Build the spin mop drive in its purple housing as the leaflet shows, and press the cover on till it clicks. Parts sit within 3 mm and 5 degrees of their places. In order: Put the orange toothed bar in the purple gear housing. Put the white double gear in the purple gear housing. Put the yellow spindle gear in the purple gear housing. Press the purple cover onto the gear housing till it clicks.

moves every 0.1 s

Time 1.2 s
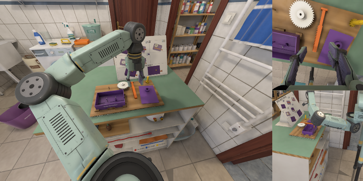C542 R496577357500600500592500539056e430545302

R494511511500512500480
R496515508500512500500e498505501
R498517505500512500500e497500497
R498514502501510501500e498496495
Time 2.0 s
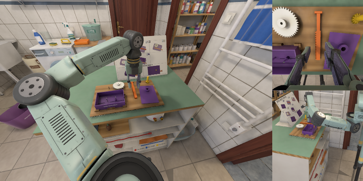C542 R494584360500600500598500520039e429546301

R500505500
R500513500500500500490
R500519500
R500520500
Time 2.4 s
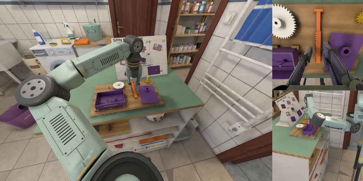C542 R495590360500600500598500520028e428548301

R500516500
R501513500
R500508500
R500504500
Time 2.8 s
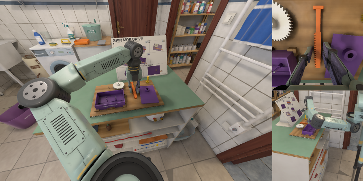C542 R495595360500600500598500520028e428550301

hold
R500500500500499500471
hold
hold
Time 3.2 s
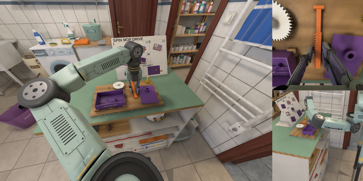C542 R495595360500600500598500521020e427550301

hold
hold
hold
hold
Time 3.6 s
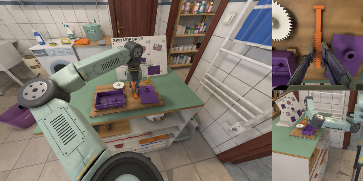C542 R495595360500600500598500521017e427550301

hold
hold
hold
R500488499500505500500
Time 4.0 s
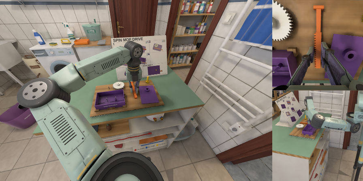C542 R495595360500600500598500520017e428550301

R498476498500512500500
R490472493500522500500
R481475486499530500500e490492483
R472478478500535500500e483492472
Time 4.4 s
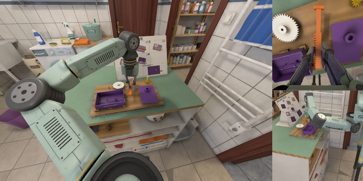C542 R489584355500600500599500486017e426548298

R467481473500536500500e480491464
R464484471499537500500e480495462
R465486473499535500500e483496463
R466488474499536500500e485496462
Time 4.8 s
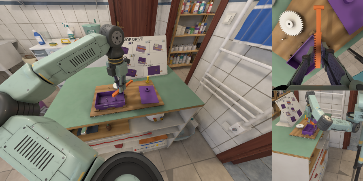C542 R475577344501600501579500438017e418545282

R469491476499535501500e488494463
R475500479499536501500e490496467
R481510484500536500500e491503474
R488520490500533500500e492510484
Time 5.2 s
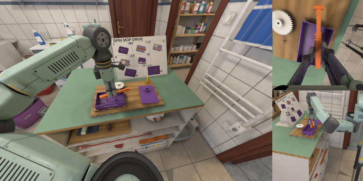C542 R465579336500600500538500408017e413545268

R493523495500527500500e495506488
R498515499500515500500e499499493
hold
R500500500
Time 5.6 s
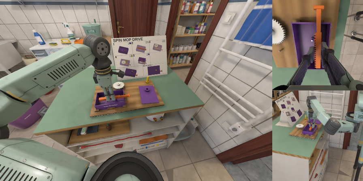C542 R464584335500600500520500402017e412546265

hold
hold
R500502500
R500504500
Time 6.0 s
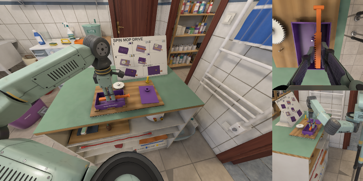C542 R464584335500600500520500402017e412546265

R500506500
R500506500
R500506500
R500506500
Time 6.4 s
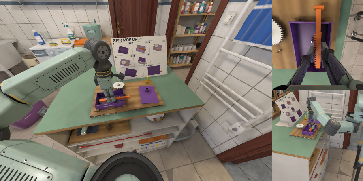C542 R464587335500600500520500402017e411547265

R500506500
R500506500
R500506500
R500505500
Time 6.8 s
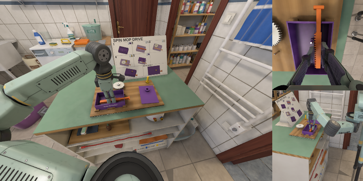C542 R464589335500600500521500402017e411549265

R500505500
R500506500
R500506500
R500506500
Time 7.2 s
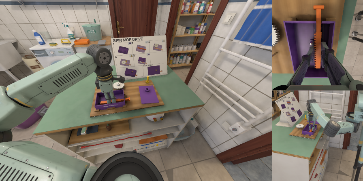C542 R464592335500600500521500402017e411550265

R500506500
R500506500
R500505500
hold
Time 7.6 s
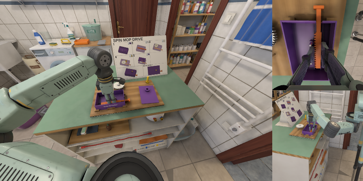C542 R464594335500600500521500402017e410551265

hold
R500501500499500500515
R500501500499500500507
hold
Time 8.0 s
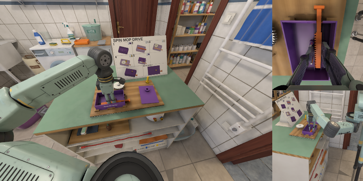C542 R464594335500600500521500402024e410551265

hold
hold
hold
R500488500
R500474500500499499500
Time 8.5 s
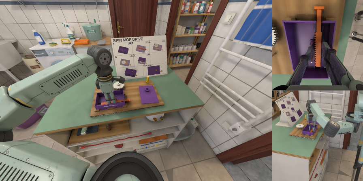C542 R464591335500600500521499402024e411550265

R500468501501493498500
R501471503502485496505
R502478509503476493500
R502483517504469491508
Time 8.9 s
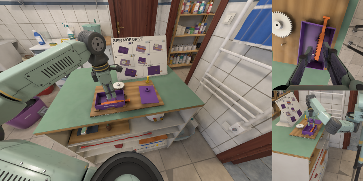C542 R465580338507600504545500411031e412545263

R503489525505466491500
R504494532506466492503
R505498536507467493500e500504511
R504501538509466494503e500506512
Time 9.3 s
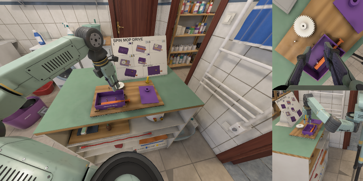C542 R466578351513597518582499443036e413542265

R504502538510467495500e501507514
R504502539510466496504e503504517
R504504538511466497500e505500517
R503507534511467499500e505502518
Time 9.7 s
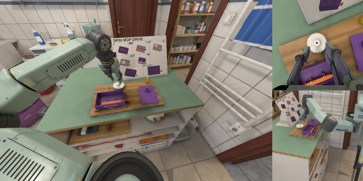C542 R467579367505593536599500488042e415543272

R502509522510471500500e504502513
R502509512508476500500e502504510
R500506505505486500500e500503505
Re499503502
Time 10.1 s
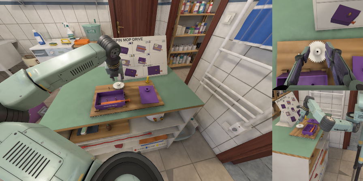C542 R468582372494590544599499516042e416545276

R500500500501499501500
hold
hold
R500509500500501500493
